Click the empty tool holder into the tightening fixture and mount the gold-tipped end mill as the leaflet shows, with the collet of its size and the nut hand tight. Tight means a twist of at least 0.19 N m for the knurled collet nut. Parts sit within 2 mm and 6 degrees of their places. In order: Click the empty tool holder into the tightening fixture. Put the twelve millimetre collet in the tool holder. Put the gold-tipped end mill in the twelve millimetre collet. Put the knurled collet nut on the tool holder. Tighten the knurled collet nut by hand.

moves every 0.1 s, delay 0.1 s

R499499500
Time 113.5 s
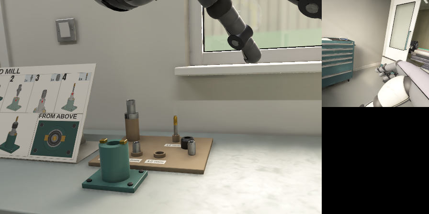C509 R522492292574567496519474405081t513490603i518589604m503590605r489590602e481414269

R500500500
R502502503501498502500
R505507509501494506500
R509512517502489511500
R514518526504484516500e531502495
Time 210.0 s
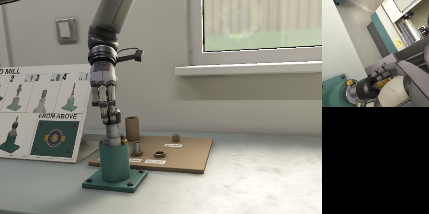C509 R473523389500600500510500401048t513509605i520570605m505570605r492534555e498441358

R499499500500499500500t500504500i500496500m500496500
Rt500505500i500495500m500495500
Rt500505500i500495500m500495500
R499500499500501500500t500504500i500495500m500495500
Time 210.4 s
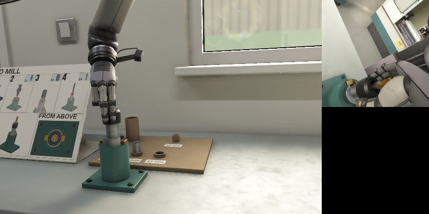C509 R473523389500600500511500401041t513512605i520566605m505566605r492534555e498441358

R499500499500503500500t500504500i500495500m500495500
R499500499500506500500t500504500i500495500m500495500
R499499499500513500500t500499500i500501500m500495500
R499499500500522500500t500504499i500498499m500498499
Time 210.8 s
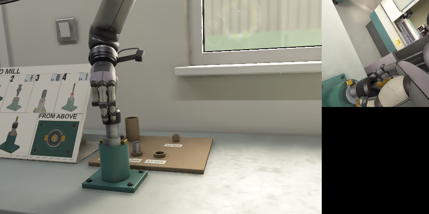C509 R473523389500600500505500400035t512514605i520563606m505561606r492534555e499442358

R499499500500539500500t501513498i499493499m500495498r500500498
R499499500500555500500t502517497i499492499m500494498
R500499499500566500500i499493499m500494498r500500497
R500499499500571500500t503517496i499491498m500492497
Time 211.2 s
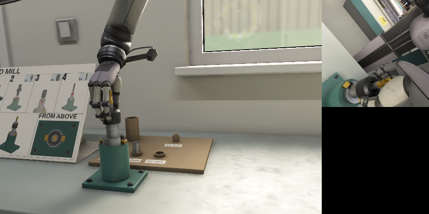C509 R473523389500600501456501410031t511516604i520561605m505560605r492534553e506442354

R499499499499574500500t504519495i499490498m500491497r500500498
R499499498499575501500t505521495i499489498m500490497r500500498e532485461
R499499498499575501500t505522494r500500498
R499498498500575501500r500500498
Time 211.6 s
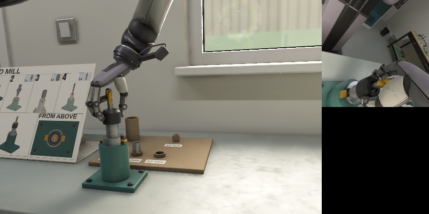C509 R473523390501600500405501470031t511516604i520560605m506559605r492534551e516437343

R499498497500575501500t506523494r500500498
R498498497500575501500
R498499497500574501500t506522494r500501498
R497499497500574501500
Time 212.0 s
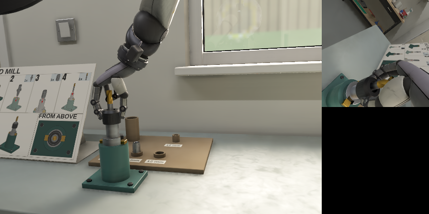C509 R473523390500600500413500549031t510516604i520560605m506559605r492534548e517429332

R497499497500575500500
R497498497500575500500t508523494m499492497r500501499e452466507
R498498496500575499500
R498499496500574499500t511524494i499492498
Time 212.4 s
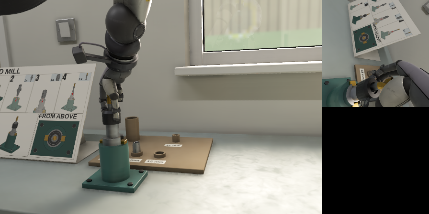C509 R473523390499600500477500597031t509515604i520559605m505558605r492536547e504418333

R498499496500574499500e423481521
R497499497500574499500e421488520
R497499498500574499500e430497519
R496499499500575499500
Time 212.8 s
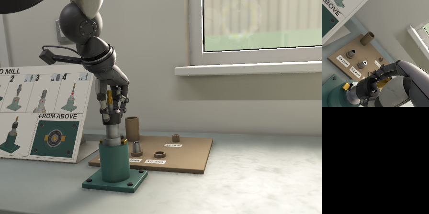C509 R474523389499600500555500584031t512516604i520560605m504558605r492536547e481414340

R495499499499575499500
R495499499499573500500
R494499499499562500500
R494499500499549500500
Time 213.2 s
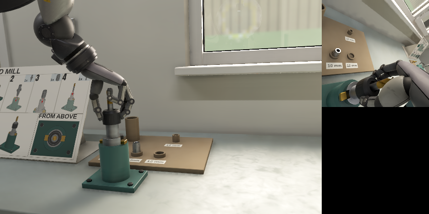C509 R474523389500600501598500520031t513516604i520560606m504558605r492536547e472418347

R495499501499531500500i498489497
hold
hold
Rt503521494i499487497
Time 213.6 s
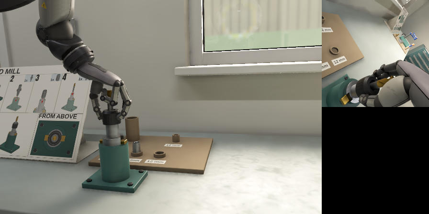C509 R473523389500600500600500493031t515517604i519562605m504559605r492536547e472421350

hold
hold
R497498502500500500500t501511498i500493499m500495499
Rt501500500i499500500m500499500
Rt500498500i500502500m500501500
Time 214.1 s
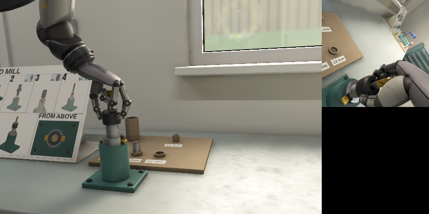C509 R473523389500600500600500492031t514517604i520562606m504559605r492536547e472421350

R498499502500497500500t501497500i500502500m500502500
R498499501500489500500t501497500i500503500m500503500
R498500501500479500500t500493500i500507500m500508500r500499502
R499500500500462500500t499494500m501509499r500499504
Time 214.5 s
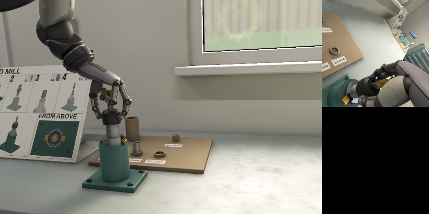C509 R473523389500600500600500495037t515514604i519565606m504563606r492536547e472421350

R499499500500445500500t498496500i501503500r500498506e501482479
R500499499500434500500i501500500m501502500r500499505
R499499498500429500500m500499500r500499504
R498500497499427500500t499500500e534488478
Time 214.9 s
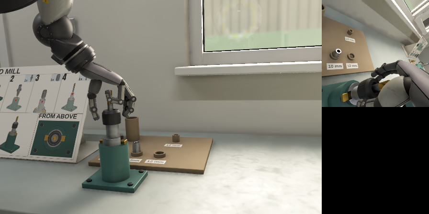C509 R473523390500600501585499553050t513509605i520571606m505571605r492534553e474415343

R497500497499426500500m500499500r500500502
R497500497499425500500
R498500497500425501500
R498500497501425500500
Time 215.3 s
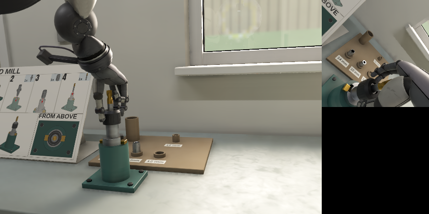C509 R473523390500600499521501598049t513509605i520570606m505570605r492534555e492414336

R499500498501426500500
R501500499502426500500
R502500500501426499500
R503500500501426499500e540541504
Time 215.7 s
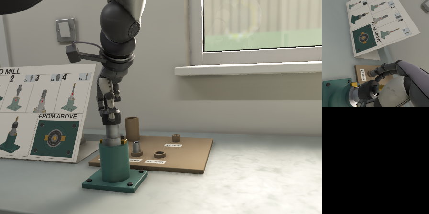C509 R471523389499600499442500582049t513509605i520570606m505570605r492534556e513424331

R503500500501426499500
R502500500501426500500
R502499500500426500500e499531533
R502499499500426500500
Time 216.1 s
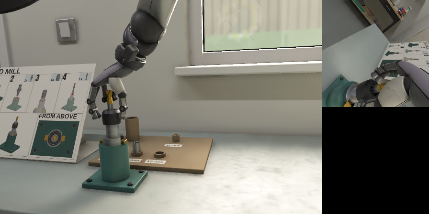C509 R472523389501600500401501514049t513509605i520570606m505570605r492534556e519436337

R500499499499426500500
R499499499499426501500
R498499499499426501500
R498499499499427500500
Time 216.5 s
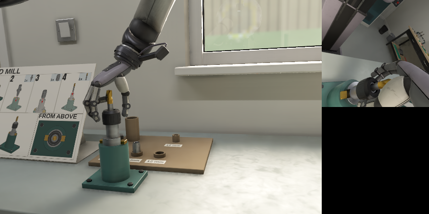C509 R473523389500600501422501437049t513509605i520570606m505570605r492534556e512442350

R498499499499428500500
R498499499499438500500
R498499499500452500500
R499499499500470500500
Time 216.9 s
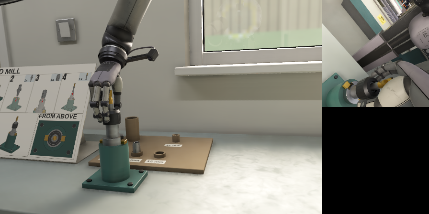C509 R473523389499600500486500401049t513509605i520570606m505570605r492534556e502443357

R500499499500484499500
hold
hold
hold
